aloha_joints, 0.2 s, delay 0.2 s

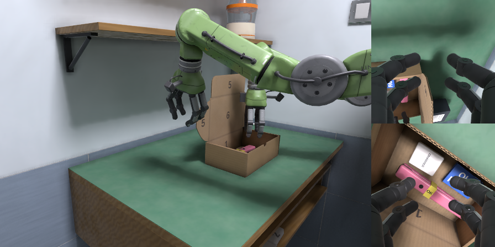R joints -24 5 42 66 117 148 18, 505 -15 110, 2 -3 -100, -57 82 -4, 44, tips 18 -30 147, 18 30 147, -18 30 147, -18 -30 147. L joints 11 0 65 52 148 130 -51, 596 238 190, 26 -20 -95, 97 7 25, 33, tips 19 25 147, 18 -24 146, -18 -25 146, -18 25 146. Torso joints 693. Base. Camera 97 794 366, 65 -72 -26, -74 -67 1
[0.197, 0.004, 1.132, 0.904, 2.575, 2.272, -0.882, 0.27, 0.019, 0.025, 0.147, 0.018, -0.024, 0.146, -0.018, -0.025, 0.146, -0.018, 0.025, 0.146, -0.426, 0.092, 0.738, 1.147, 2.044, 2.591, 0.311, 0.35, 0.018, -0.030, 0.147, 0.018, 0.030, 0.147, -0.018, 0.030, 0.147, -0.018, -0.030, 0.147, 0.693, 0.000, 0.000, 0.000]

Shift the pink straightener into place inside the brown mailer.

[0.196, 0.002, 1.133, 0.905, 2.575, 2.273, -0.882, 0.27, 0.019, 0.025, 0.147, 0.018, -0.025, 0.146, -0.018, -0.025, 0.146, -0.018, 0.025, 0.146, -0.478, 0.146, 0.730, 1.069, 2.170, 2.408, -0.137, 0.29, 0.018, -0.026, 0.147, 0.018, 0.027, 0.147, -0.018, 0.026, 0.147, -0.018, -0.026, 0.147, 0.693, 0.000, 0.000, 0.000]
